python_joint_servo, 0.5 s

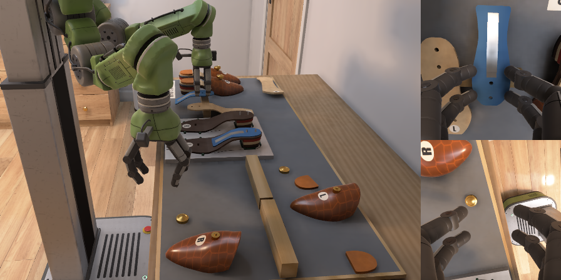R joints 60 -46 90 70 116 153 -111, 241 -470 124, 0 0 -100, -97 23 0, 56, tips 18 -36 147, 18 36 147, -18 36 147, -18 -36 146. L joints -14 -46 77 79 56 -143 -20, 370 125 74, 1 0 -100, 0 100 0, 33, tips 19 24 146, 18 -26 147, -18 -26 147, -18 27 146. Torso joints 706. Base. Camera 281 -1136 565, 8 87 -48, 100 -9 1
right.servo_j([1.043, -0.796, 1.579, 1.222, 2.020, 2.676, -1.941])
right.gripper.move(0.056)
right.move_thumb(0.018, -0.036, 0.147)
right.move_index(0.018, 0.036, 0.147)
right.move_middle(-0.018, 0.036, 0.147)
right.move_ring(-0.018, -0.036, 0.146)
left.servo_j([-0.247, -0.795, 1.350, 1.380, 0.984, -2.503, -0.342])
left.gripper.move(0.033)
left.move_thumb(0.019, 0.024, 0.146)
left.move_index(0.018, -0.026, 0.147)
left.move_middle(-0.018, -0.026, 0.147)
left.move_ring(-0.018, 0.027, 0.146)
torso.move(0.706)
base.move(0.000, 0.000, 0.000)

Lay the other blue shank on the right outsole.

right.servo_j([1.044, -0.806, 1.598, 1.209, 2.027, 2.668, -1.934])
left.servo_j([-0.505, -0.364, 1.401, 0.913, 0.997, -2.530, -0.057])
left.gripper.move(0.019)
left.move_thumb(0.019, 0.014, 0.143)
left.move_index(0.018, -0.009, 0.141)
left.move_middle(-0.018, -0.010, 0.141)
left.move_ring(-0.018, 0.010, 0.141)
torso.move(0.704)
